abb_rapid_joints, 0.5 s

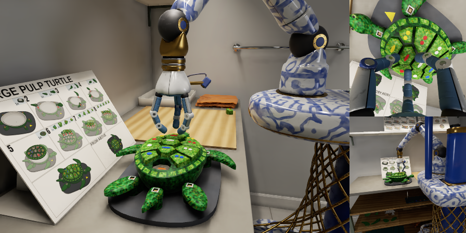R joints -23 40 22 98 -18 45 -37, 440 313 938, 0 3 -100, 1 100 3, 35, tips 0 -26 146, 21 12 146, -22 13 147. Torso joints 591. Base. Camera 301 887 1149, 22 -93 -29, -97 -23 -1
MoveAbsJ [-22.7,39.7,22.1,97.9,-18.2,44.8,-36.5], vmax, fine, tool0;
g_MoveTo 34.8;
Set_thumb [0.0,-26.3,145.9];
Set_index [21.3,12.4,146.3];
Set_middle [-21.7,12.8,146.5];
Set_torso [591.2];
Set_base [0.0,0.0,0.0];

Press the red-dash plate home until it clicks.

MoveAbsJ [-24.0,40.6,21.1,96.6,-19.1,46.6,-35.6], vmax, fine, tool0;
g_MoveTo 20.4;
Set_thumb [0.0,-19.1,146.4];
Set_index [14.2,8.8,146.3];
Set_middle [-14.3,8.4,146.5];
